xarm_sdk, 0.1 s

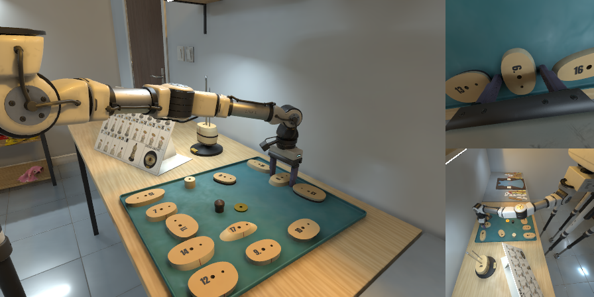R 917 -2 16, 0 0 -100, -1 100 0, 80. Base. Camera 280 -532 447, 54 76 -37, 82 -57 2
arm.set_servo_cartesian([917.2, -1.6, 16.0, -180.0, 0.0, -179.3])
arm.set_gripper_position(621)
base.move(0.0, 0.0, 0.0)

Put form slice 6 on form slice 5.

arm.set_servo_cartesian([917.1, -1.6, 15.0, -180.0, 0.1, -179.3])
arm.set_gripper_position(482)
base.move(-0.2, 0.0, 0.0)
